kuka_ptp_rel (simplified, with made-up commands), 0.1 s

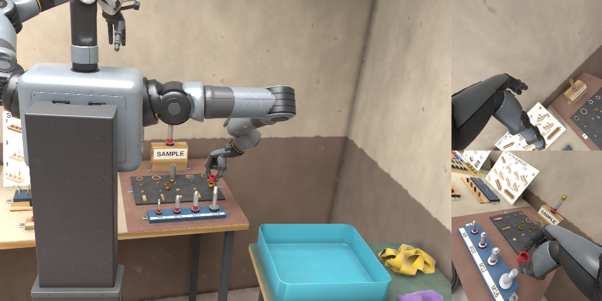R joints 0 94 -31 109 122 -30 -40, 433 -392 140, -11 16 -98, 82 58 0, 8, tips 16 30 124, 25 64 125, 6 44 68, -13 41 60. L joints 108 43 -68 72 -101 87 -128, 609 -21 575, 0 0 -100, -100 0 0, 96, tips 17 13 122, 29 -106 123, 6 -107 125, -18 -107 121. Torso joints 844. Camera -1084 -203 875, 92 -13 -38, -11 -99 9

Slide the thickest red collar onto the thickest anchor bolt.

R: PTP_REL {A1 -2.04, A2 0.82, A3 1.22, A4 -0.36, A5 2.65, A6 0.64, A7 -2.31}
R: GRIP(0.0)
